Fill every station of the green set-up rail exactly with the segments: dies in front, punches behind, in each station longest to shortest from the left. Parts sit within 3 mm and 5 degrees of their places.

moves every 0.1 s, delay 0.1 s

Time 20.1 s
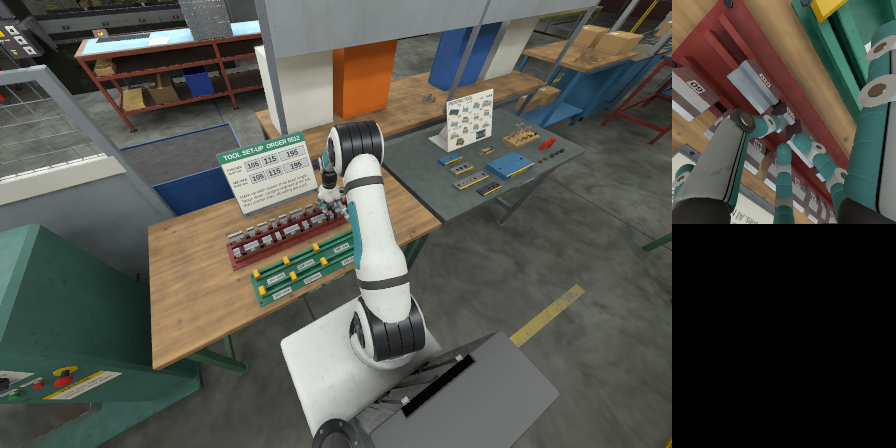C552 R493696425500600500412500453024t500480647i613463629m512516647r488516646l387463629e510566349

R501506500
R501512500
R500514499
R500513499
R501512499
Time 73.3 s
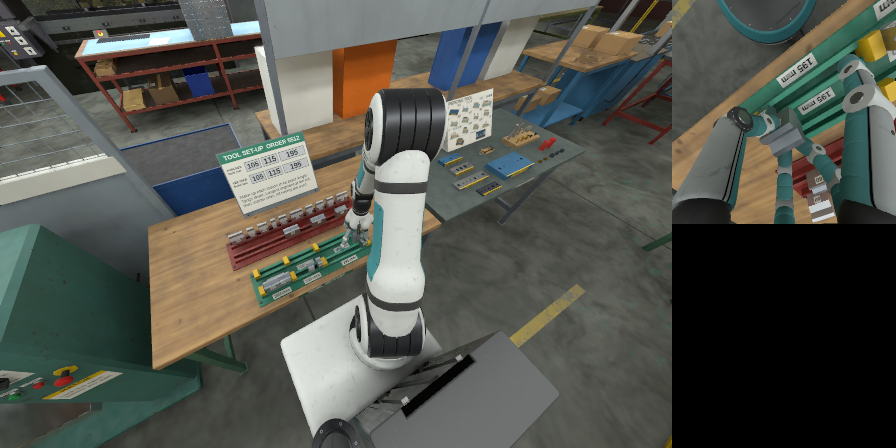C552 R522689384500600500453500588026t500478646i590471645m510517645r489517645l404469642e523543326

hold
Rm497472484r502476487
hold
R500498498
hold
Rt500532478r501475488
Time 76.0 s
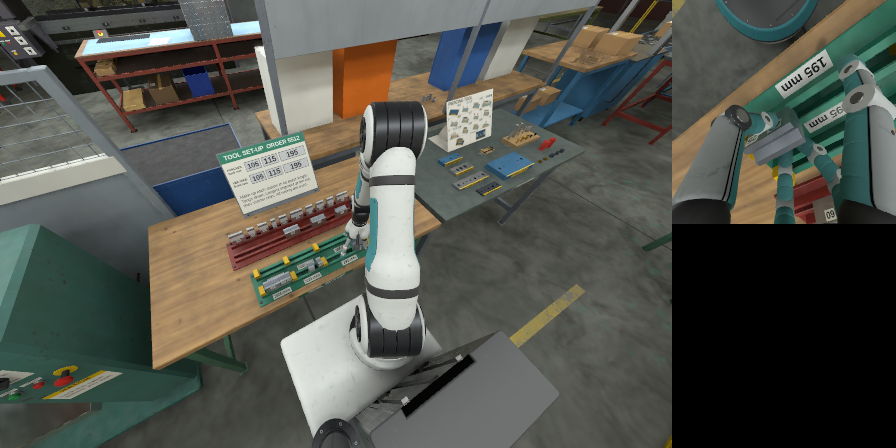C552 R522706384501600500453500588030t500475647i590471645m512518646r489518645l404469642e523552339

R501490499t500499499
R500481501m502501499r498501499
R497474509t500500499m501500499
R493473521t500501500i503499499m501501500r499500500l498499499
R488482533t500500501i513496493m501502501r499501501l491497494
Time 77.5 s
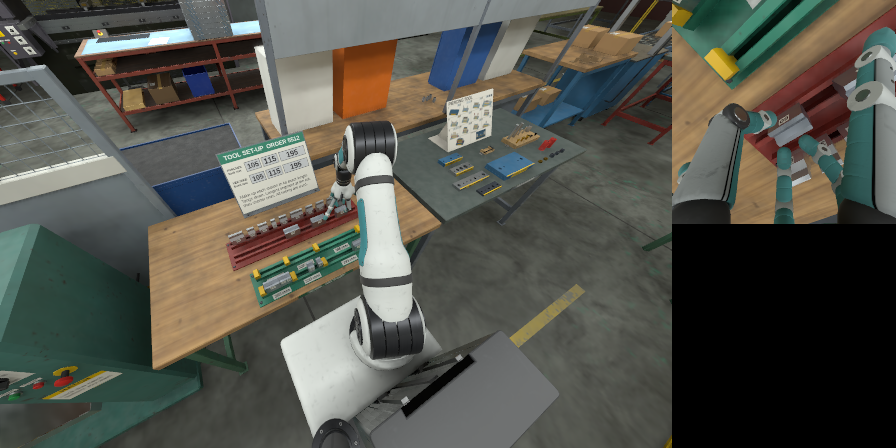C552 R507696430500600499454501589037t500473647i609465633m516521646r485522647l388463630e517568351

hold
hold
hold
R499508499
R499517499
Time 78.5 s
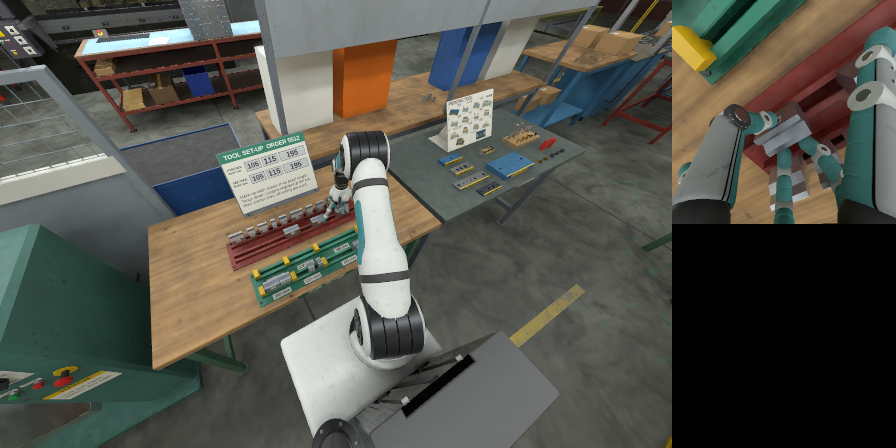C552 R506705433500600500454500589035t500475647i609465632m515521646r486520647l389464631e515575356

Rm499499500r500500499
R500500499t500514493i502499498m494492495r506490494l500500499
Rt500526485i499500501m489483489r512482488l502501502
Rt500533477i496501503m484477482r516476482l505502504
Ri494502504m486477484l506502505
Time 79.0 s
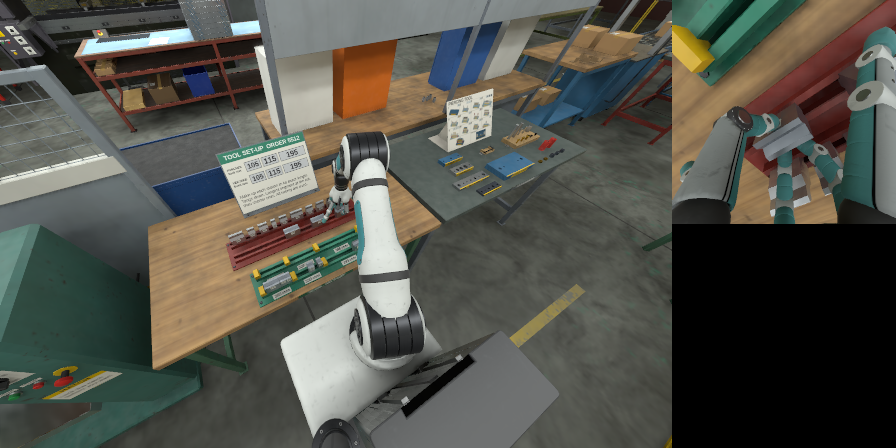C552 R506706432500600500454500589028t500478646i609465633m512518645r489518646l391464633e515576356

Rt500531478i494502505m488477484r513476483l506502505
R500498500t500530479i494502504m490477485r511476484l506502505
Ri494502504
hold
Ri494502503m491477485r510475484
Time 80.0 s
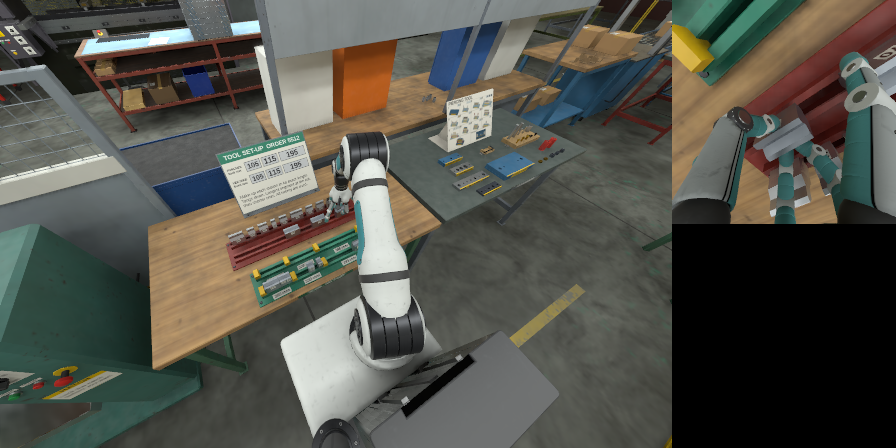C552 R506706433500600500454500589025t500478646i591471644m510518645r491518645l400467640e515576356

R500490499m492476485r508474484
R501482499
R501472497
R503463493
R507463481m493476485r508474484
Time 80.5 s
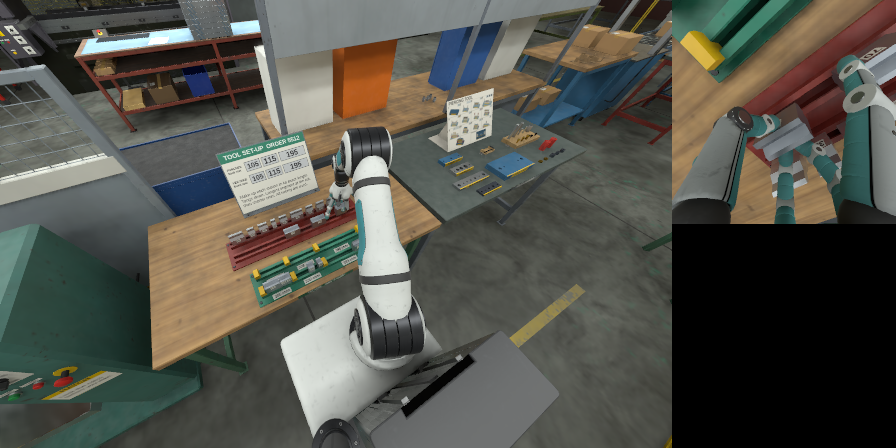C553 R506698432500600500454500589025t500478646i589471645m510517645r490517645l400467640e516572353

R512470468
R512482457
R510492452m494475485r507474484
R507497450
R504498451
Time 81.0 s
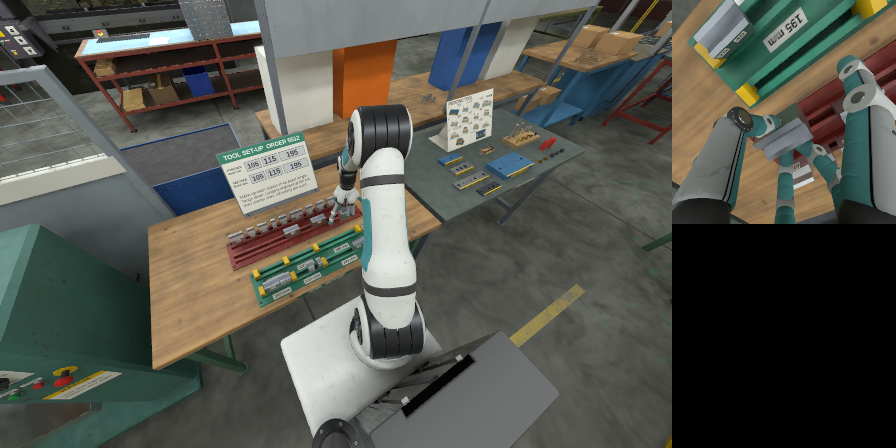C552 R511688412500600501454499589025t500478646i589471645m510517645r490517645l400467640e518555341

R502498450m495476486r506474485
R501498450
R500498453
R499499457r505473485
R499500466
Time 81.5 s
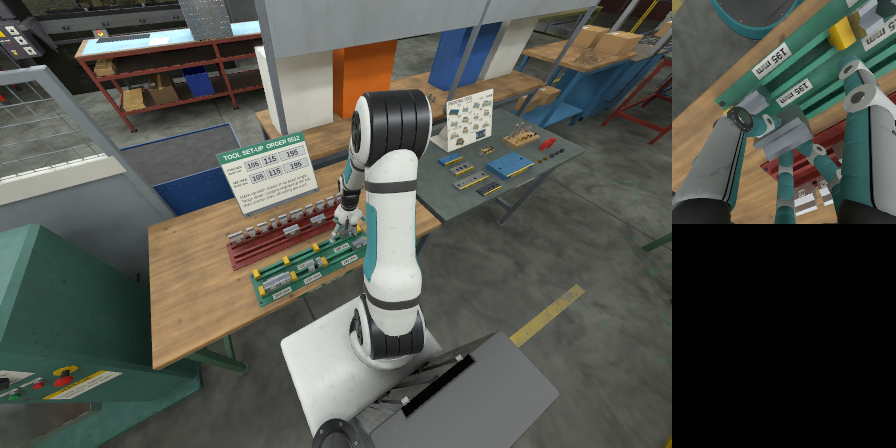C552 R511688386500600501454499589025t500478646i589471645m511517645r490517645l400467640e519544328

R499500475
R500499486m496475486r504473484
hold
hold
hold
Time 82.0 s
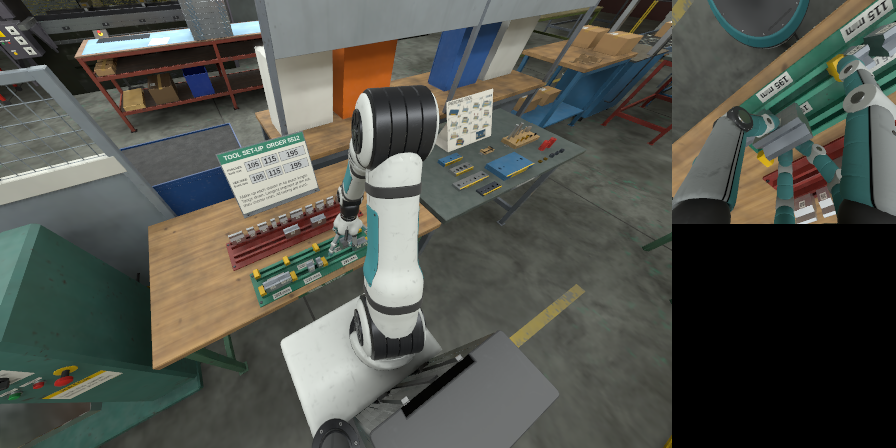C552 R511689377500600500454500589025t500478646i589471645m511517645r490517645l400467640e519541323

Rm497476487r504474485
hold
R501498499
R501499499
Rm498475487r503473485
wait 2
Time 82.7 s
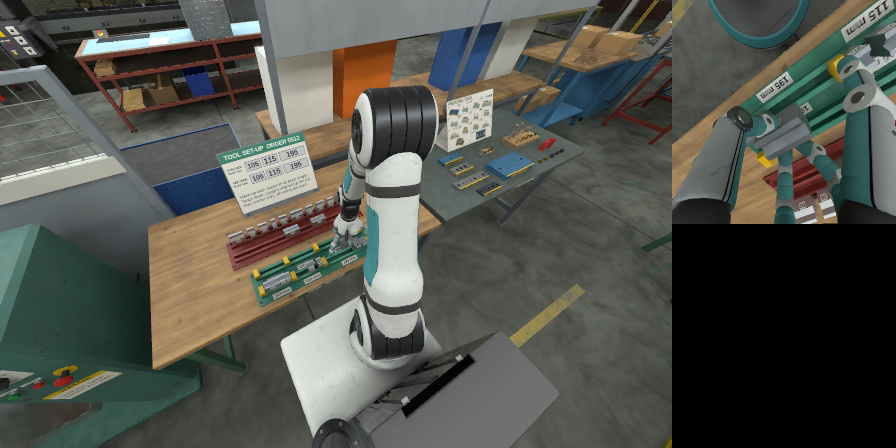C552 R511690377500600500454500589025t500478646i589471645m511517645r490517645l400467640e519541323

R501507500
R501517500t500532478m499475487r502473485
R501522500
R501520500
R502516499
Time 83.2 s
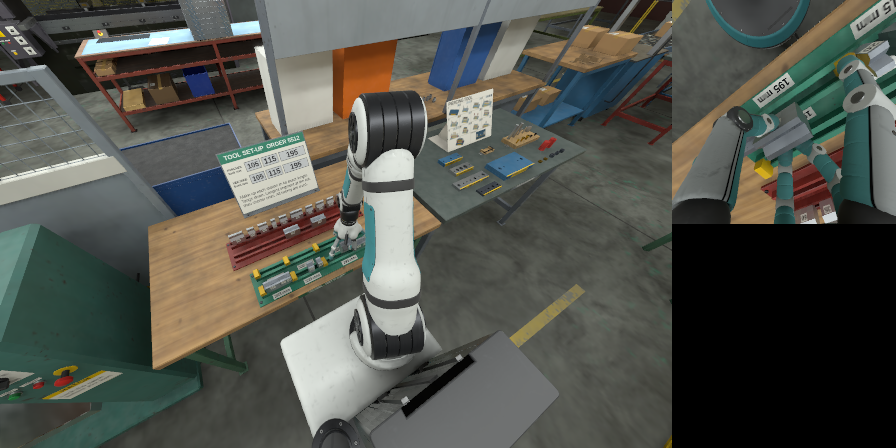C552 R511698378500600500454500589025t500477646i589471645m511516645r490517645l400467640e518545329

R502513499m500476487r501473486
R502509500
R501507500
R501504500
R501502499
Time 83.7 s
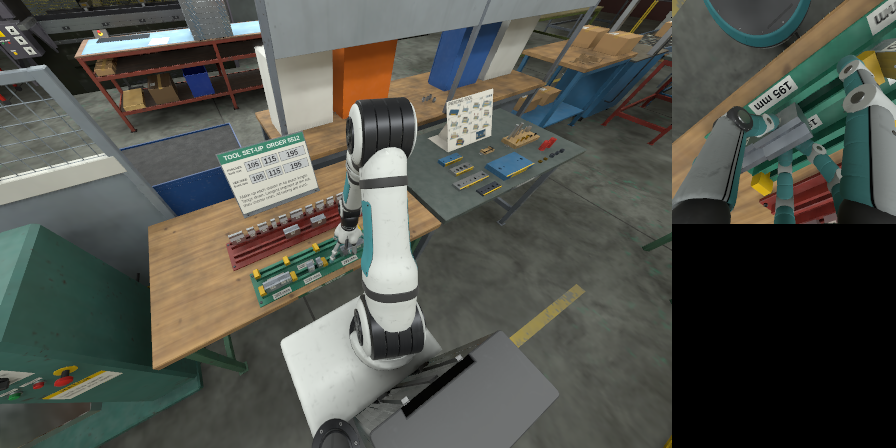C552 R511705378500600500454500589025t500477646i589471645m511516645r490517645l400467640e517550335

Rr500473486
R501498499
Rm501476488r499473486
hold
R501500500t500525484m498482491r502479489
Rt500509496m500494498r501493498
R501501499t500499500m501500500r499500500
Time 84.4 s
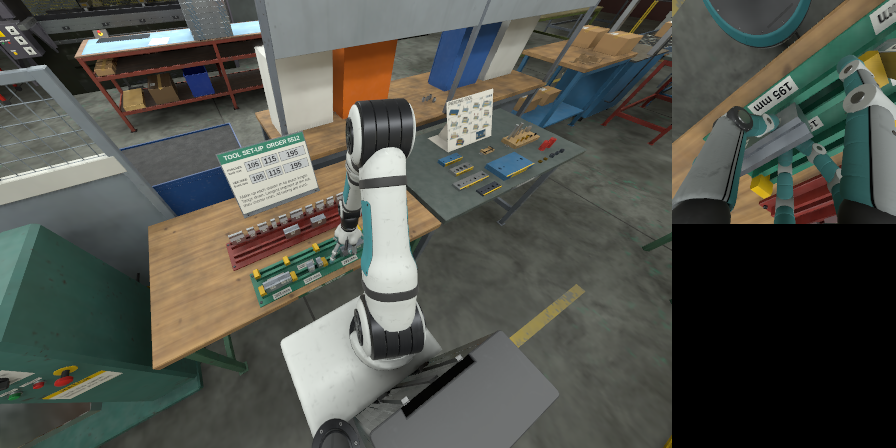C552 R512706378500600500454500589025t500477646i589471645m511516645r490517645l400467640e517550336

R501501499m501500500r499500500
Rm501500500r499500500
Rt500500499m501500500r498500500
Rt500499500m502501500r498501500
Rm502501499r498501499
Rm502501499r498501499
R501494499
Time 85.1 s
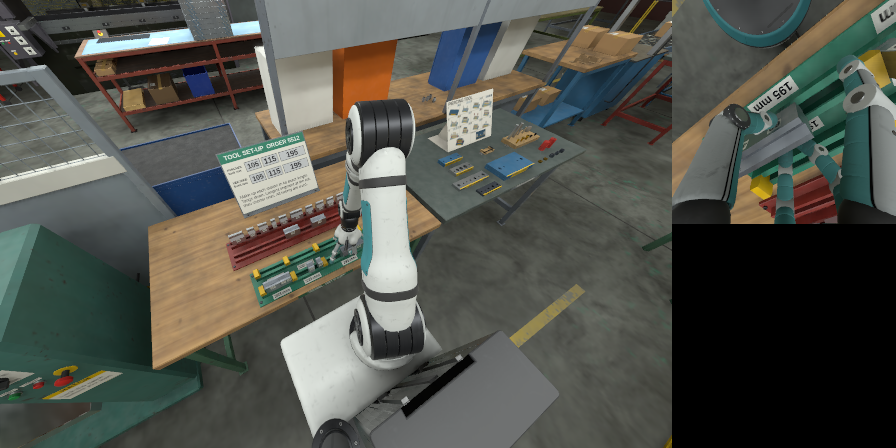C552 R511706378500600500454500589032t500474646i589471645m513519645r488519646l400467640e517551336

R501485499
R497477504m499500500r500500501
R489473512i504499498m500500501r500501501l498499498
R481477523i513496493m501501502r498501501l493498495
R474487531i513496492r498501501l492498494
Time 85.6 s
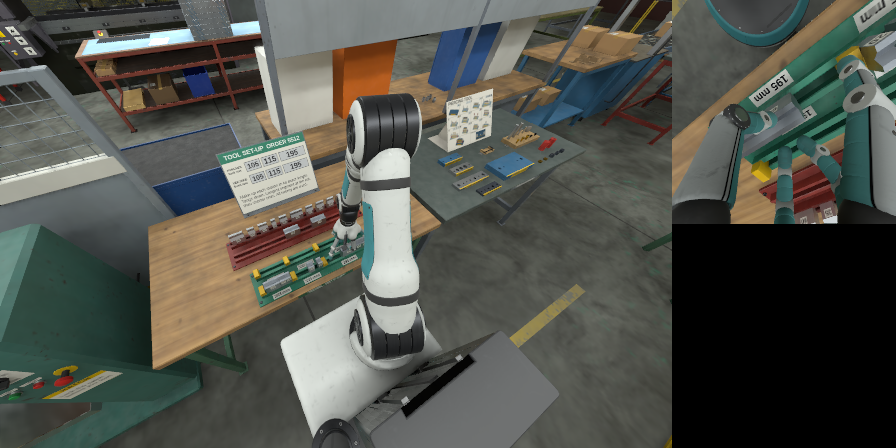C552 R509698381500600500454500589034t500474647i590471645m514520645r487520646l400467640e517546331

R471496536i513496492m501501501l491497493
R469499538t500499500i512496491m501501500r498501500l494498494
R469499537i509497492m501501500r499501500
R470499536i505498495l496499496
R471500535i504499496l496499496
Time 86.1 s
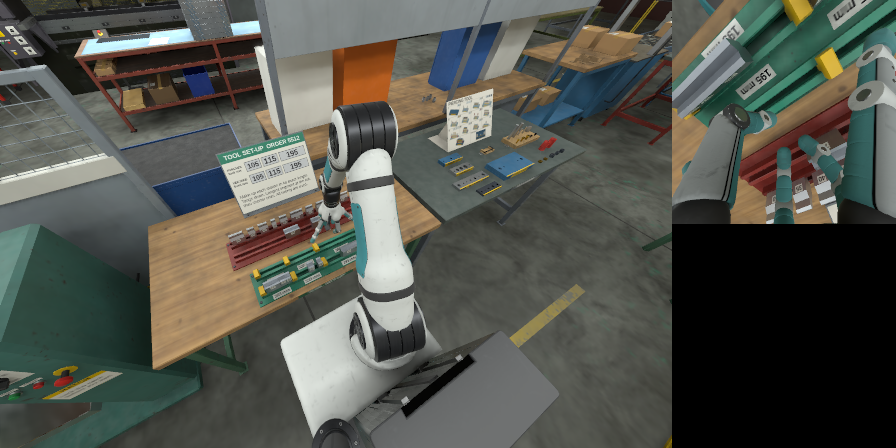C552 R494694400500600500454500589037t500473647i609465633m515521646r485521646l392465633e510553337

R472502533i504499496l496499496
R476503528
R483502522
R490501514
R496500505
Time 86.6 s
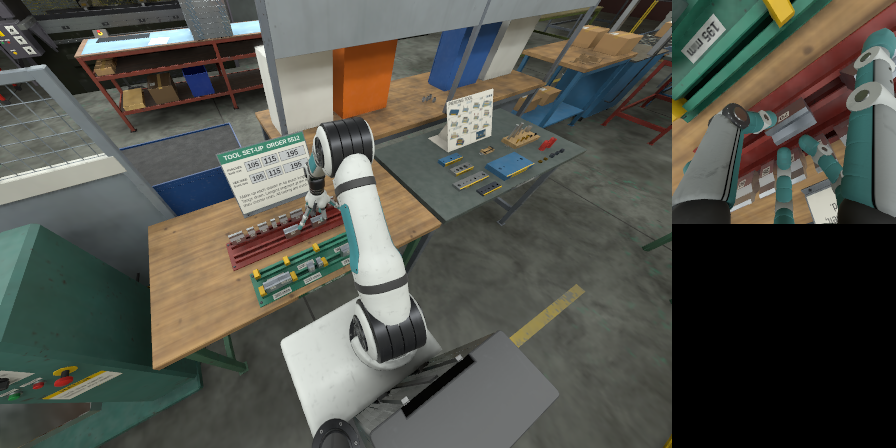C552 R481696416500600500454500589038t500473647i609465633m516522646r484522646l392465634e503564345

Rl496499497
R501499499
Rl496499496
Rl497499497
R501501499
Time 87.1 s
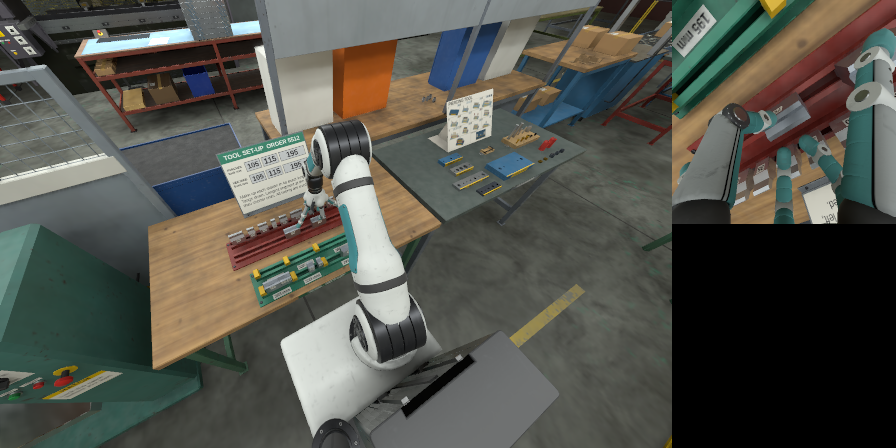C552 R479696418500600500454500589038t500473647i609465633m516522646r484522646l389464631e503565346

R501509499
R500517499
R500519500
R500515500t500502500i504498496m499499500r501499500
R501510499500499500500t500505500m497496500r503496500
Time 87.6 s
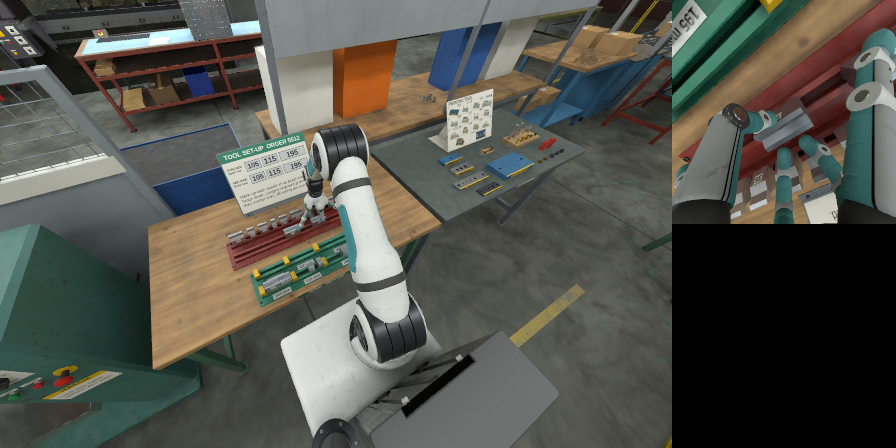C552 R479702418500600500454500589038t500473647i609465633m516522646r484522646l387464629e502568349

R501505499t500505500
R501502499t500503500m497496500r503496500
Rt500506497m498496498r502496498
Rt500519490i500500499m491487492r509487492l504501504
Rt500529481i497501502m486479485r514479485l506502505
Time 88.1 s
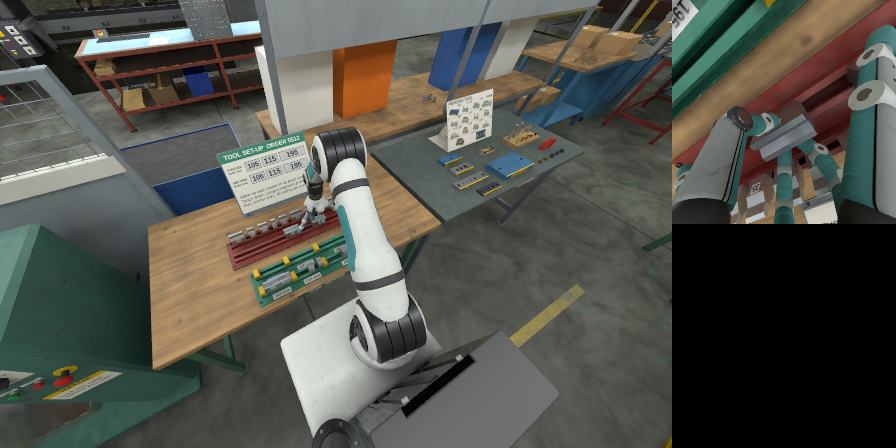C552 R479705418500600500453500588030t500477647i610464632m513519647r487519647l387464629e501570350

Rt500531478i495502504m485477482r515477482
Rt500531478i495502504m487476483r514476483l506502505
Ri497501502r512476484l506502505
Rl506502505
Ri501500500m489476484r511476484l506502504
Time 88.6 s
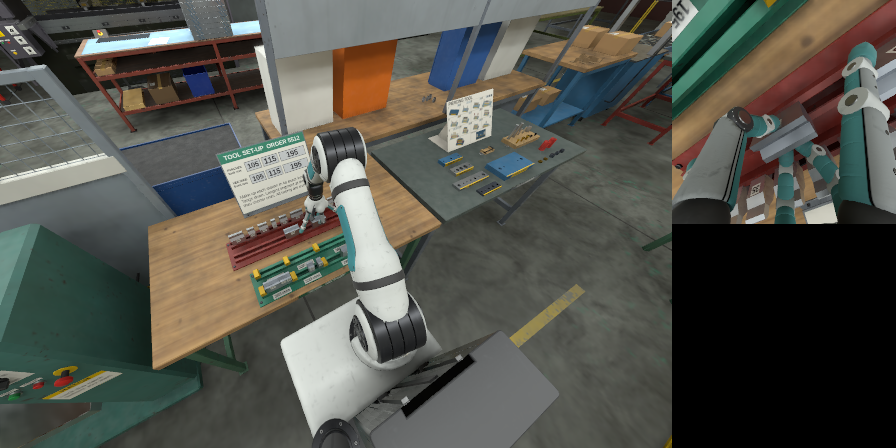C552 R479706418500600500453500588025t500479646i599468641m510518645r490518645l396467637e501571350

hold
Rl504501502
Ri500500499m490475484r510475484l505501503
Ri498500501l506501503
R501497500i496501502l505501503
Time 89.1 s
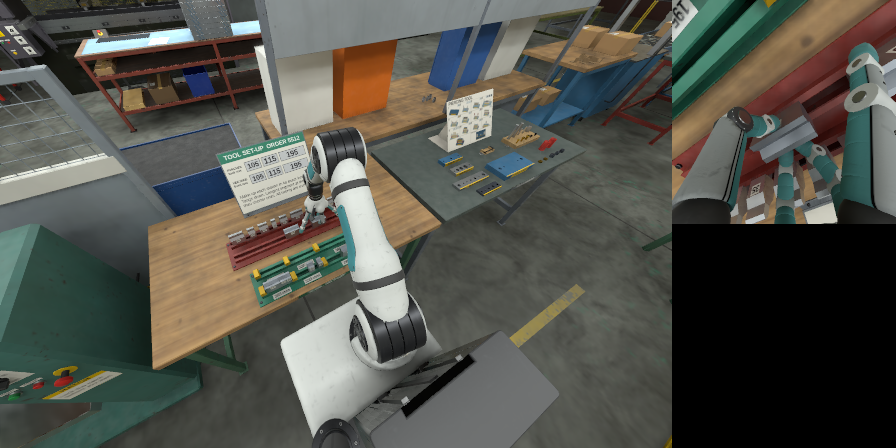C552 R479706418500600500453500588025t500478646i599468640m510518645r490518645l404469642e501571350

Ri494502503
Rm491475484r509475484l503501501
Ri495502502r509474484l501501500
Ri496502502l501501500
R500493500m491474484l502501501
R500486500
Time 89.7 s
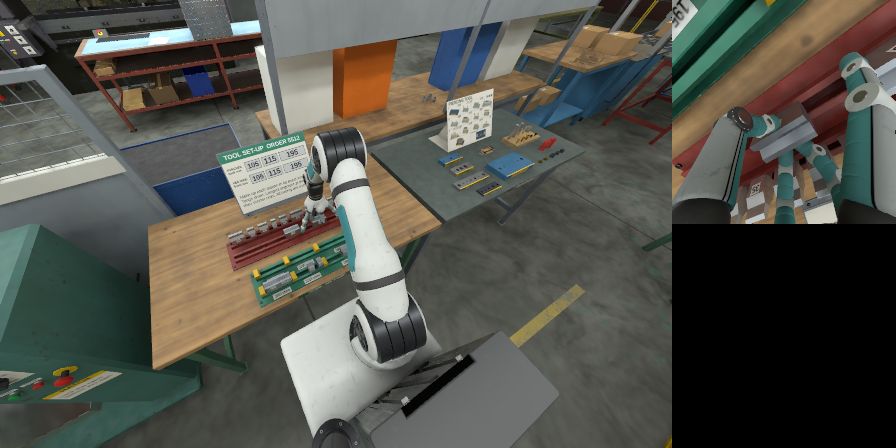C552 R479706418500600500453500588025t500478646i591471644m510518645r490518645l409471644e502570350

R501475498
R503465495
R508460485m492474484r508474484
R516466469
R520478457
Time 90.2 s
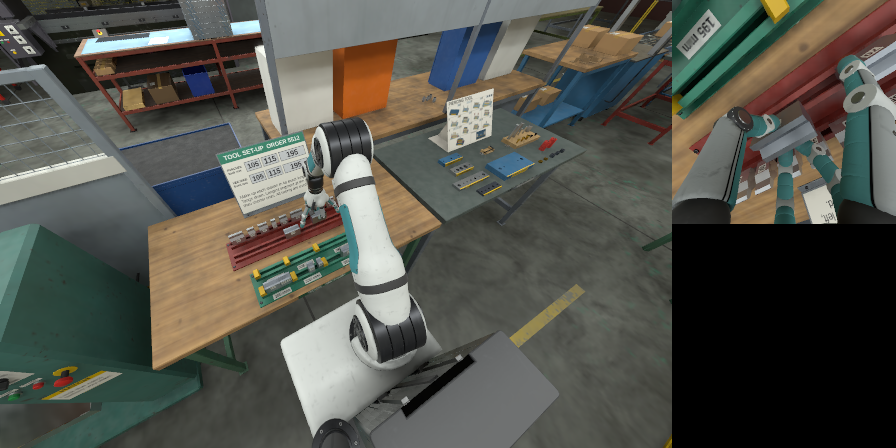C553 R480693415500600500453500588025t500478646i590471645m510517645r490517645l411471645e504561343

R521490450
R520496449m493474485r507474484
R520498448
R518498450
R517499452
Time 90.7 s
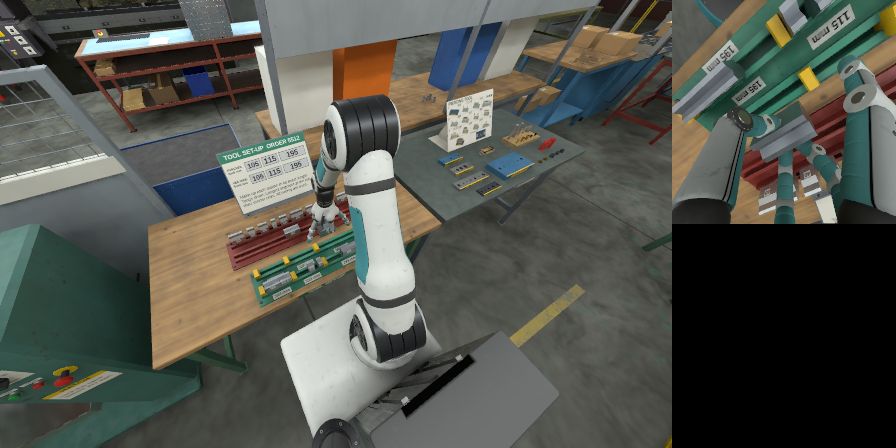C552 R490688390500600501453499588025t500478646i590471645m510517646r490517645l411471645e510546328

R514500459m494474484r506474484
R511500468
R507499480
R503498491
R501498498
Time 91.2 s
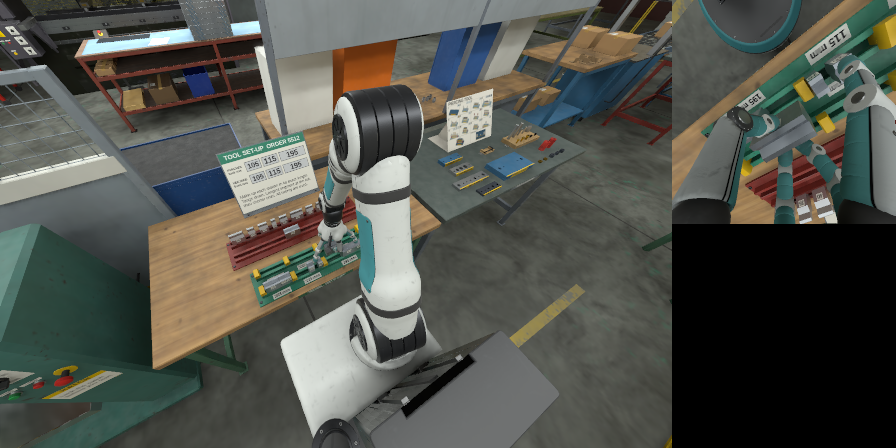C552 R496689371500600500453500588025t500478646i590471645m510517646r490517645l411471645e512540319

Rm495474484r505474484
hold
hold
Rm496474485r504474485
R501498499
hold
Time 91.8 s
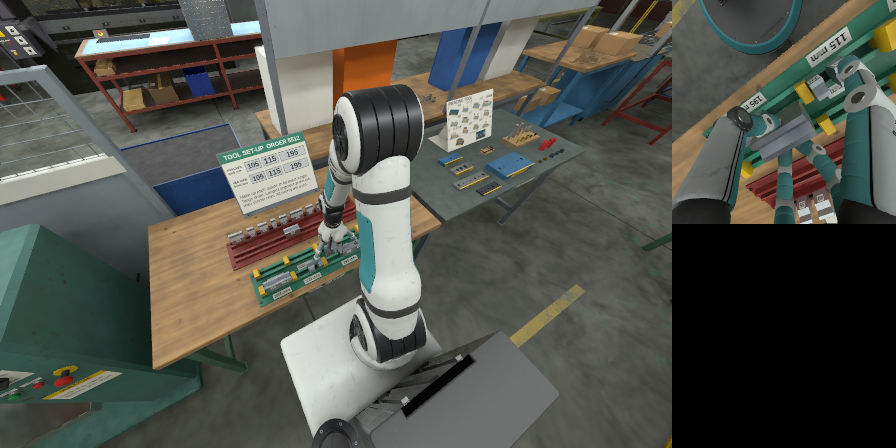C552 R496689370500600500453500588025t500478646i590471645m511517645r489517645l411471645e512540319

hold
hold
R501507499
R501515500m497474485r503474485
R502515500
R502511501
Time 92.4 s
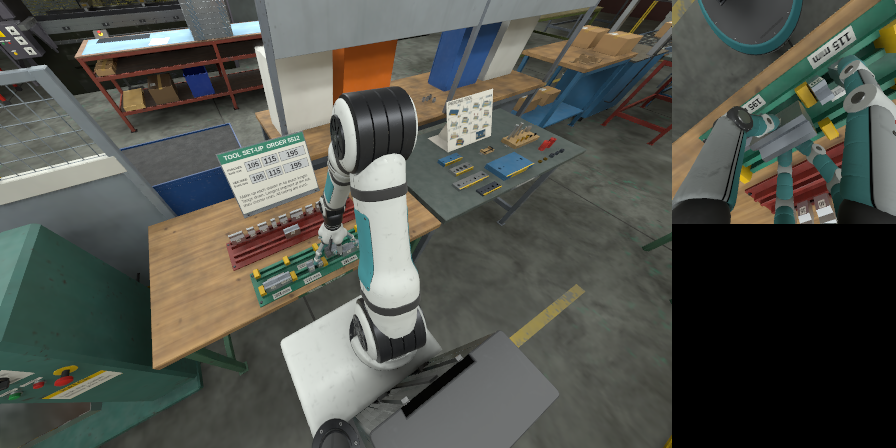C552 R496693370500600500453500588025t500478646i590471645m511517645r489517645l411471645e511542323

R502509499
R501509499m498474485r502474485
R501510499
R501510500
R501509500
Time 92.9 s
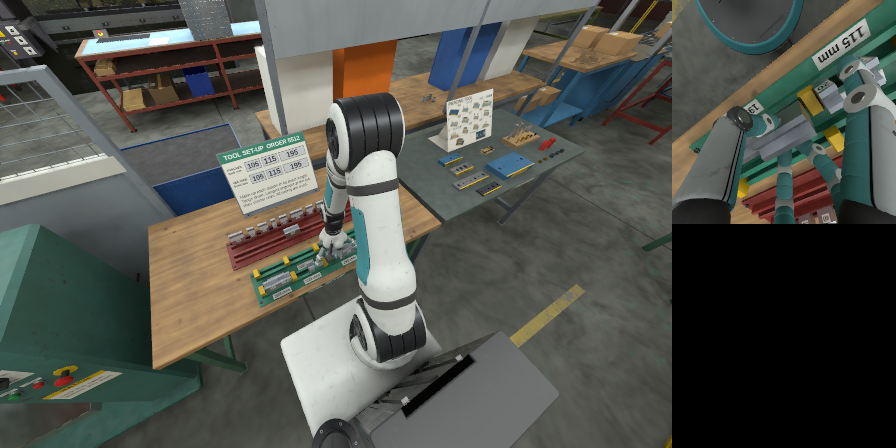C552 R497701370500600500453500588025t500477646i590471645m511517645r489516645l411471645e510546329

R501507499m499474486r502474486
R501504499
R501502499
hold
hold
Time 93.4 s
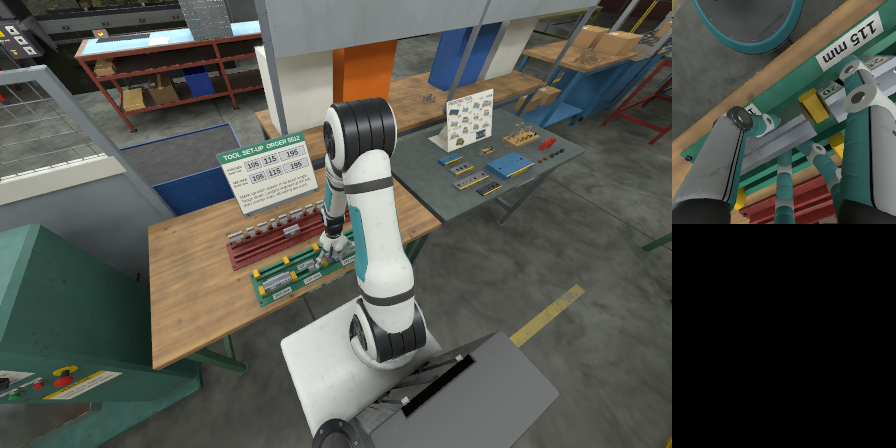C552 R497706370500600500453500588025t500477646i590471645m511516645r489516645l411471645e509549332

R501501499t500525485m496481490r504480490
Rt500509496m499493498r501493498
Rt500499500m501500500r499500500
Rm501500500r499500500
Rm501500500r499500500
Rt500500499m501500500r499500500
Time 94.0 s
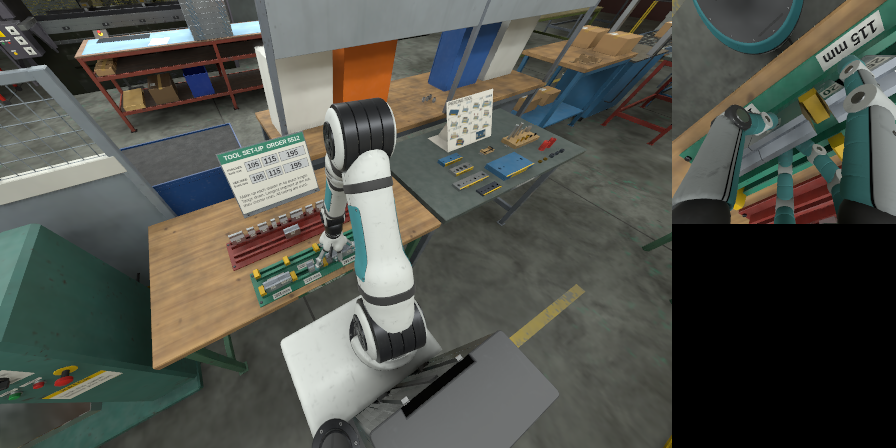C552 R497706371500600500453500588029t500475646i590471645m511518646r489518646l411471645e508549333

R501499499t500499499m502501499r498501499
R501490499r498501499
R499479500t500499500m502501499r498501499
R489473507
R477474515i505498497m501501501r499501501l494498497
R466483523i513496493m502502501r498502501l487496492
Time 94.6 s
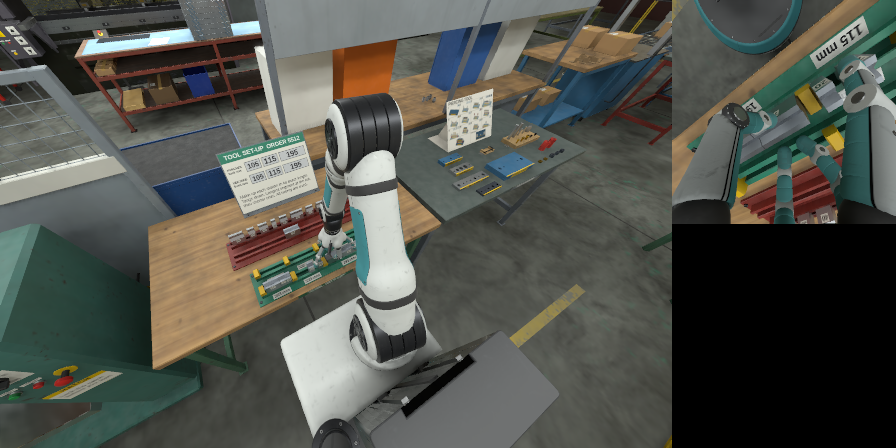C552 R495699372500600500453500588033t500474646i590471645m513520645r487520645l411471645e509545328

R459493528i513495492l485495491
R456499529t500500501i513496491m502501501r498501501l485495490
R456500529i512496491l488496491
R457499529l492497493
R458499528i505498495
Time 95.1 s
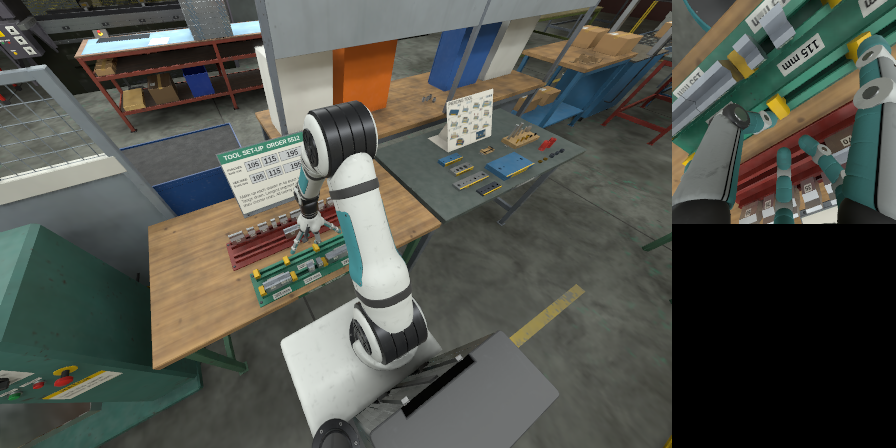C552 R473695386501600500453501588037t500473647i607466634m516522646r484522646l392465634e500551331

R459500527i502499498
R463502525
R471503520i503499497l499500499
R479502514
R490501507
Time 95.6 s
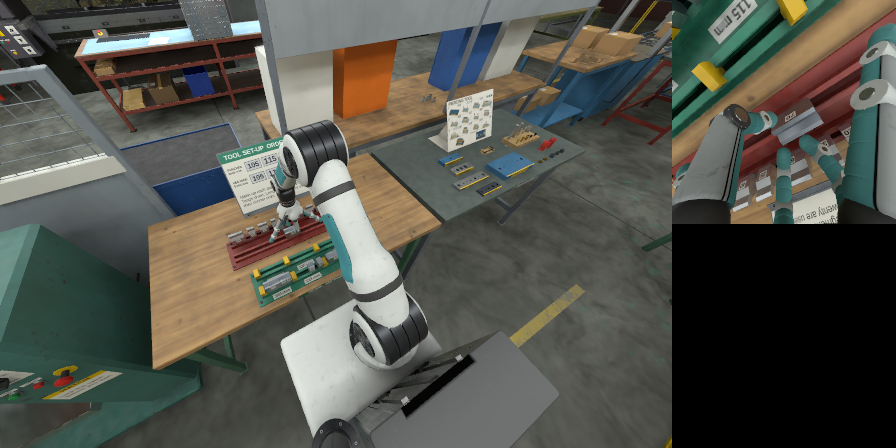C552 R454695400501600499453501588038t500474647i611464631m516522647r484522647l388463630e490562338

hold
hold
hold
R501499500
hold
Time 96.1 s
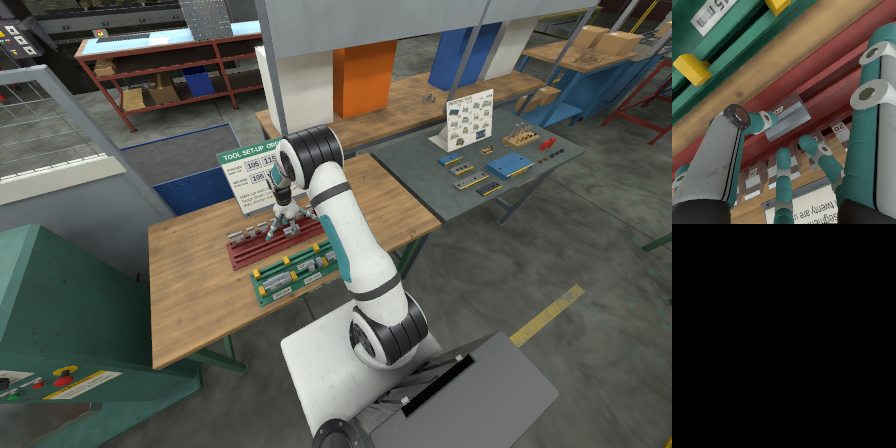C552 R449696403500600500453500588038t500474647i611464631m516522647r484522647l387463629e488564339

R501504499
R501513499
R501518500500501500500
R501517500
R501512500t500504500i501499499m498497500r502497500
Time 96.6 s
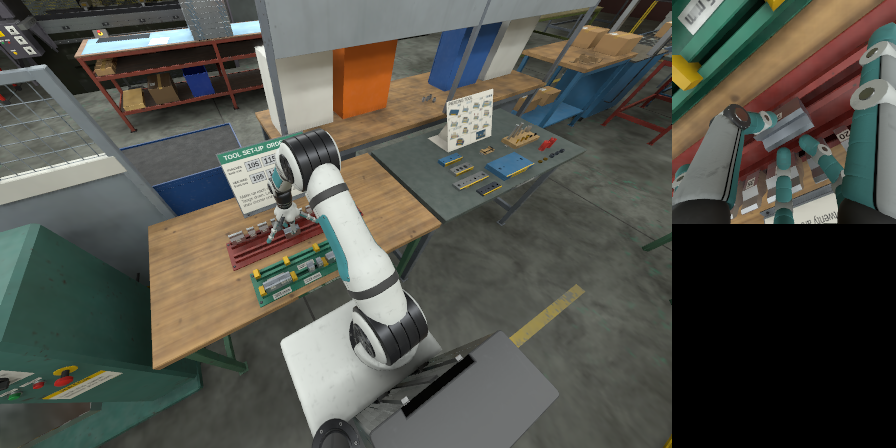C552 R449702403500600500454501589038t500474647i611464631m516522647r484522647l387463629e487567341

R501508499t500505500m497496500r503496500
R501504499t500505500m497496500r503496500
Rt500502499i501500499m499499499r501499499
Rt500513493i499501501m494491495r506491495l503501503
Rt500525485i496502503m488482488r512482488l505502505
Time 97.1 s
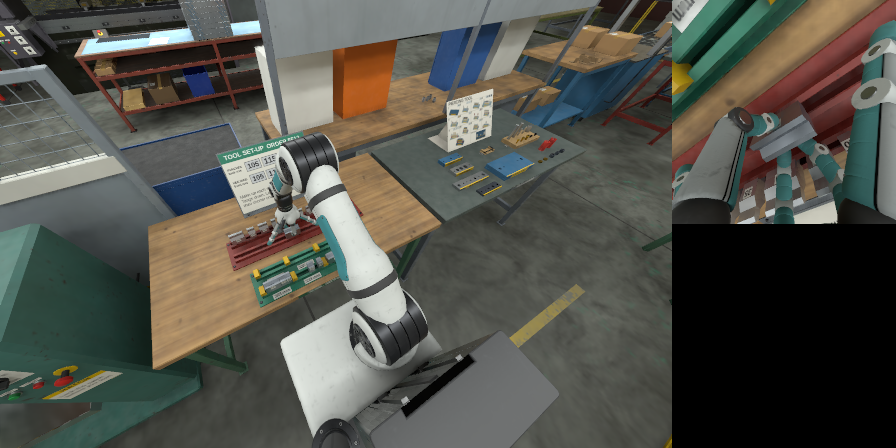C552 R449705403500600500454500589032t500477647i612463630m514520647r486520647l387463629e486569342

Rt500532477i494502505m484476482r516476482l506502505
Rt500531478i494502505l506502505
Ri496501503m487477484l506502505
Ri498501502m489476484r512476484l506502505
Rr511476484l506502504
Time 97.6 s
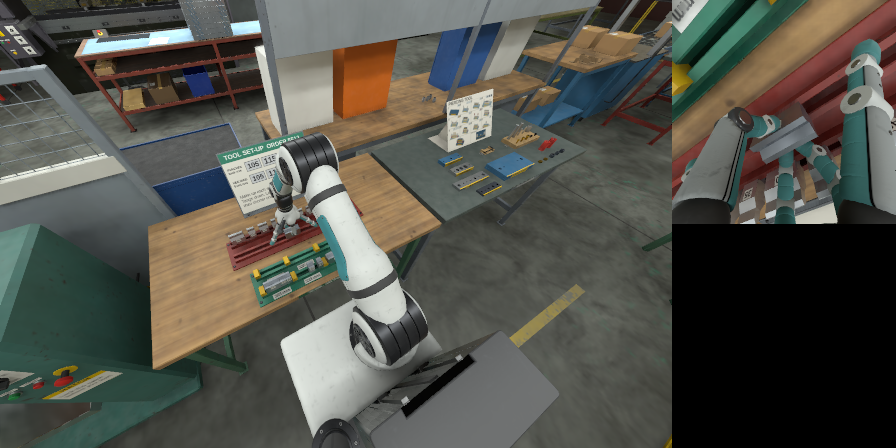C552 R449706402500600500454500589026t500479646i601467639m510518645r490518645l395466636e486569342

Ri499500500l506502504
Rr510476484l506502504
Ri498500501m490475484r510475484l506502504
Ri495502503
R501497501
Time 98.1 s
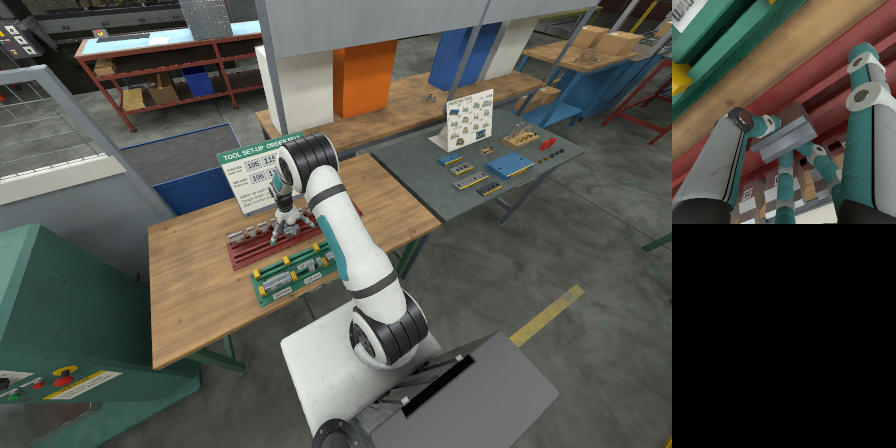C552 R449706402500600500454500589026t500479646i599468640m510518645r490518645l405469643e486569342

hold
Ri497501502m491475484r509475484
hold
Rm492475484r508475484
R501496500
R501491500
R501483500i500500499r507474485
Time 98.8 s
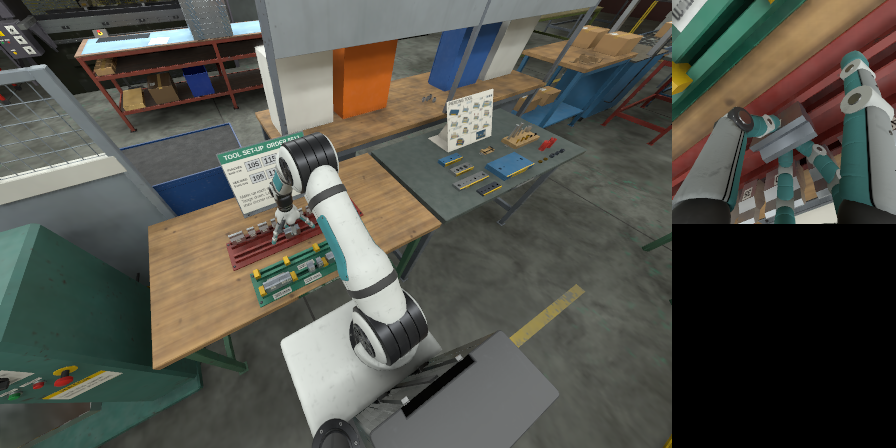C552 R449706403500600500454501589026t500479646i593470644m511518645r490518645l406470644e486569342

R502472498m493475485
R504463495i499500500
R509463484i497501501r506474485
R513469472
R515481461t500531478m494474485
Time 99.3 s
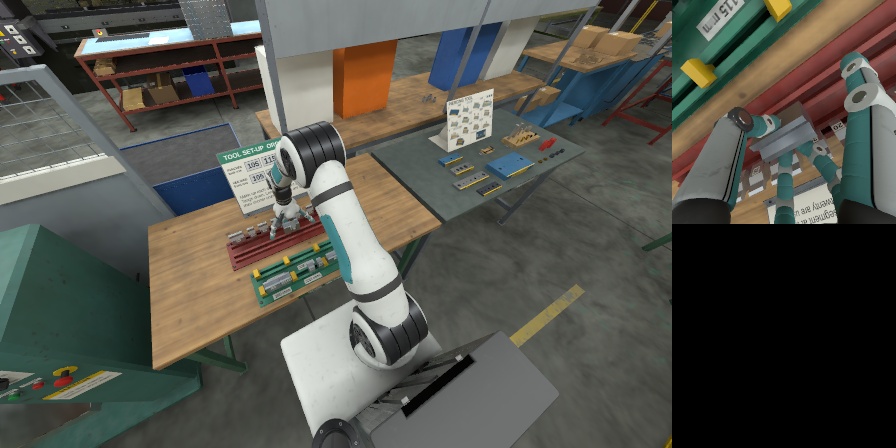C552 R451692399500600500454500589026t500478646i592470644m511518645r489518645l406470644e490560336

R515490457
R515496455
R513497454
R512498453m495474485r505474485
R511498454
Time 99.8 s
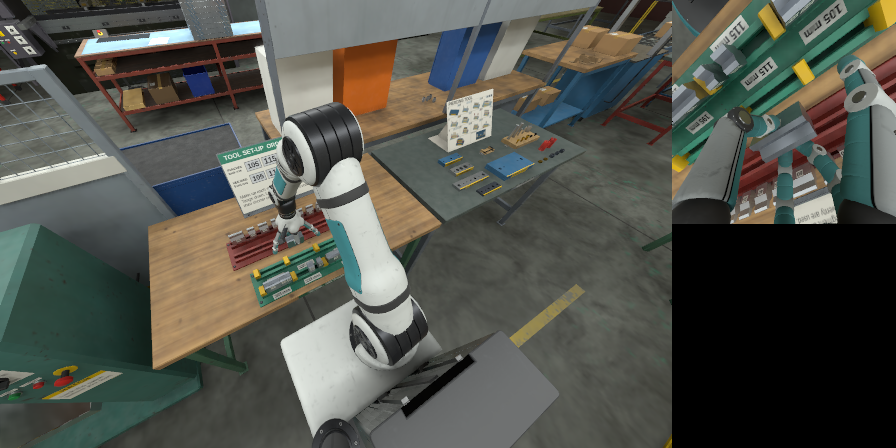C552 R457688379500600500454500589026t500478646i589471645m511518645r489518645l406470644e495547323

R509498456
R508499460m496474486r504474485
R506500468
R505500477
R503498488
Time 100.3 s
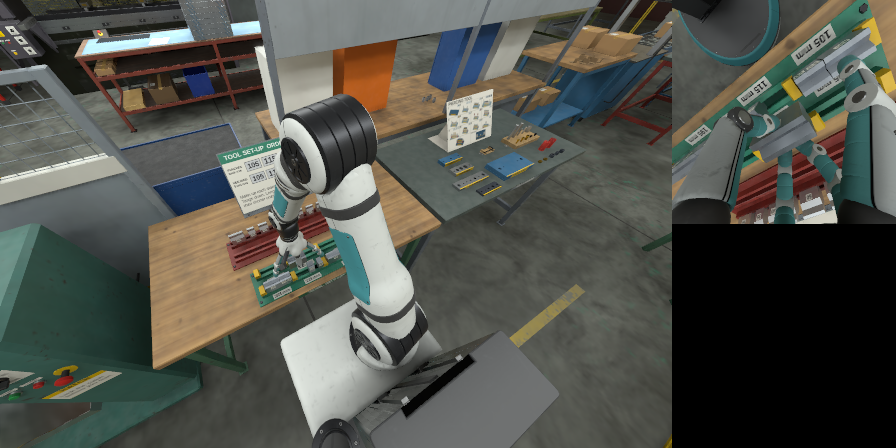C552 R461689355500600500454500589026t500478646i589471645m511517645r489517645l406470644e497540312

hold
Rm497474486r503474486
hold
hold
hold
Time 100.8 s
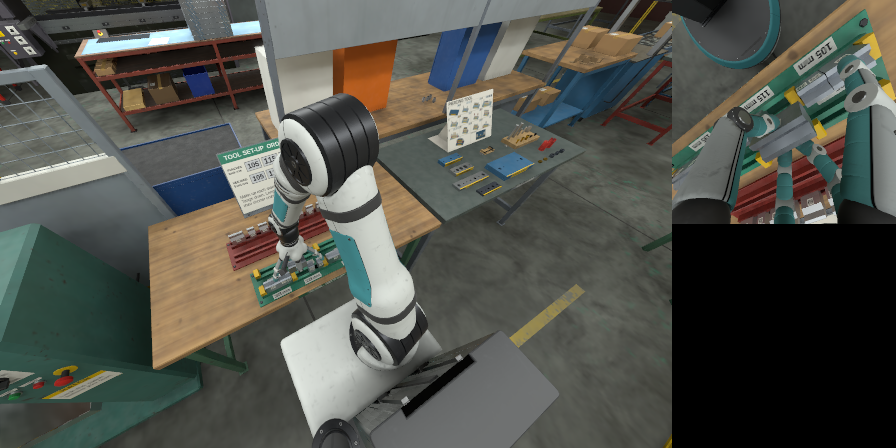C552 R462689352500600500454500589026t500478646i589471645m511517645r489517645l406470644e497540311

R502498499m498474486r502474486
hold
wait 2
R501506500m499474486r501474486
R501514500
R501514500
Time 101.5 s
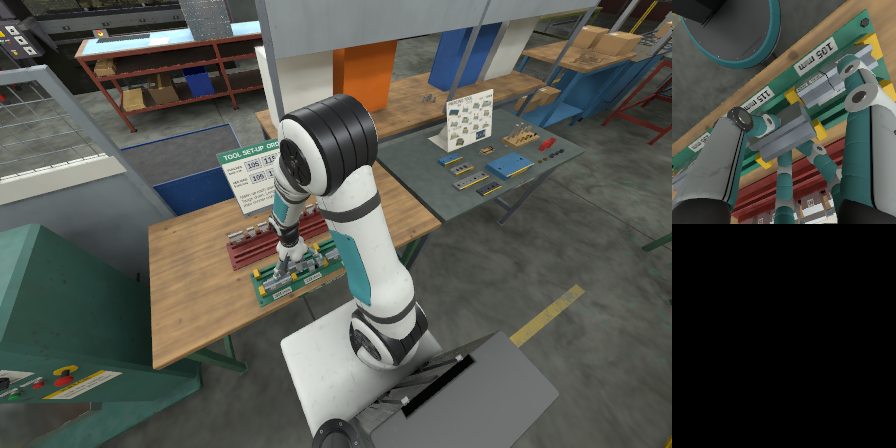C552 R462691352500600500454500589026t500478646i589471645m511517645r489517645l406470644e496541312

R502508500m500474486
R505502501
R508499503
R508497504r500474486
R509497504
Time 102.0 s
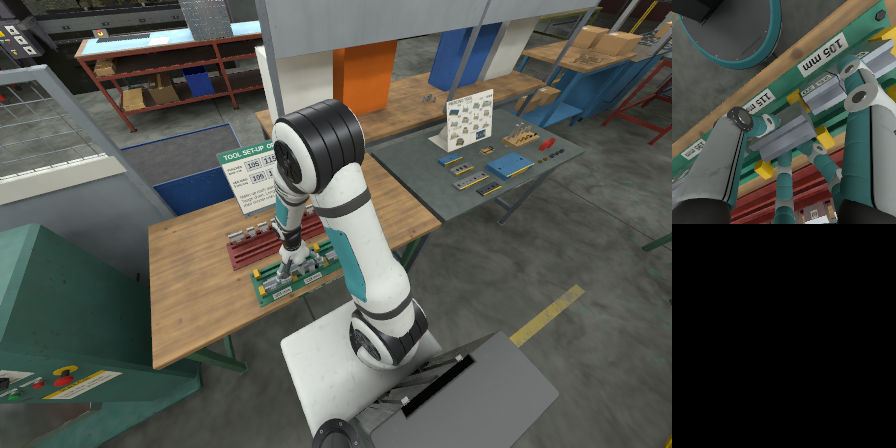C552 R463696352500600500454500589026t500478646i589471645m511517645r489517645l406470644e494543316

R509497504m501474487r499474487
R508497503
R505498501
R502500500
R501504499
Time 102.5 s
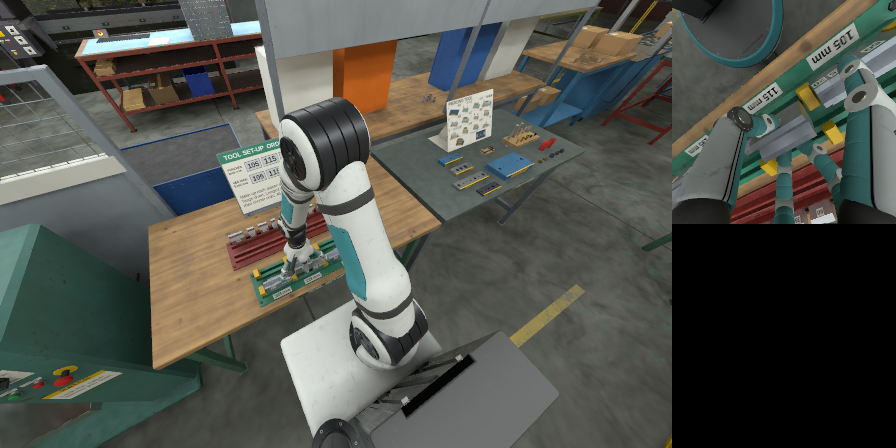C552 R466696354500600500454500589026t500478646i589471645m512517645r488517645l406470644e495543317

R501507499
R501510499t500532477m502474487r498474487
R501511500
R501509500
R501507500
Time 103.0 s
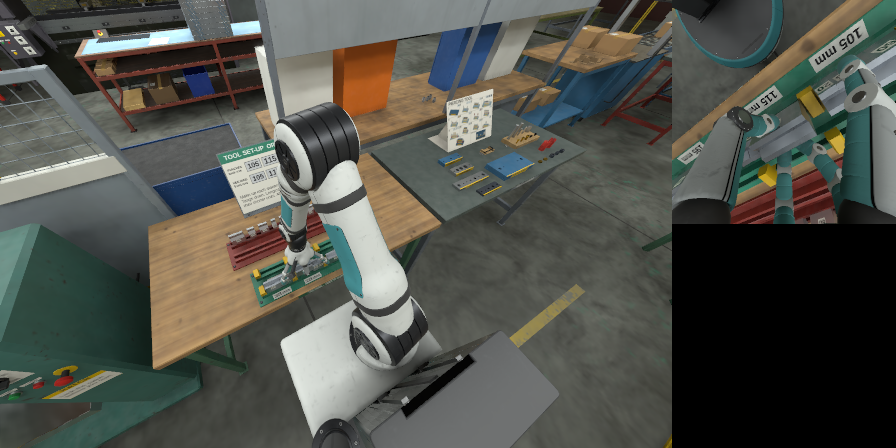C552 R466702354500600500454500589026t500478646i589471645m512517645r488517645l406470644e492547321

R502504499
R502502499m503474487r497474487
hold
R501498500
hold
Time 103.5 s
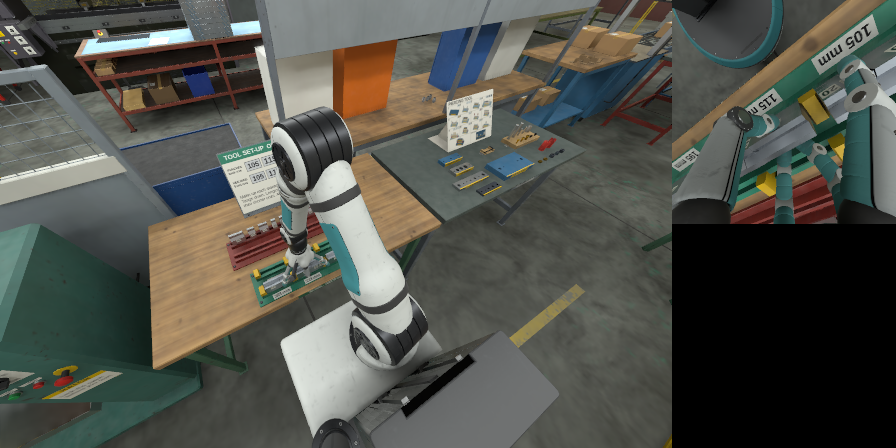C552 R466706354500600500454500589026t500478646i589471645m512517645r488517645l406470644e491549323

hold
R501500500t500526484m501480491r500480491
R501501500t500509496m500494498r500494498
Rt500499500m501500500r499500500
Rm501500500r499500500
Rm501501500r499501500
